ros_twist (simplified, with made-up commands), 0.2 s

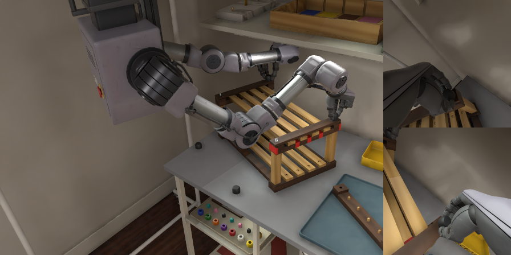R 656 -191 231, 0 0 -100, 89 46 0, 25, tips 15 27 124, 22 67 126, 5 67 125, -12 43 56, -28 39 51. L 655 206 231, 0 0 -100, 15 -99 0, 24, tips 13 -27 124, 22 -64 125, 5 -67 126, -12 -43 55, -28 -40 50. Base. Camera -177 -1013 924, 29 79 -54, 91 -40 -11

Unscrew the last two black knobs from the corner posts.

right_twist: {linear: {x: 0.002, y: 0.001, z: -0.001}, angular: {x: -0.01, y: -0.01, z: -1.26}}
right_gripper: {position: 0.027}
right_thumb: {thumb_x: 0.000, thumb_y: -0.018, thumb_z: 0.000}
right_index: {index_x: 0.001, index_y: 0.018, index_z: 0.001}
right_middle: {middle_x: 0.000, middle_y: 0.017, middle_z: -0.001}
right_ring: {ring_x: 0.000, ring_y: 0.000, ring_z: 0.000}
right_little: {little_x: 0.000, little_y: 0.000, little_z: 0.000}
left_twist: {linear: {x: 0.003, y: 0.000, z: -0.002}, angular: {x: -0.01, y: 0.00, z: -1.27}}
left_gripper: {position: 0.026}
left_thumb: {thumb_x: -0.001, thumb_y: 0.019, thumb_z: -0.001}
left_index: {index_x: 0.001, index_y: -0.019, index_z: 0.001}
left_middle: {middle_x: 0.000, middle_y: -0.019, middle_z: 0.002}
left_ring: {ring_x: 0.000, ring_y: 0.000, ring_z: 0.000}
left_little: {little_x: 0.000, little_y: 0.000, little_z: 0.000}
cmd_vel: {linear: {x: 0.000, y: 0.000}, angular: {z: 0.00}}
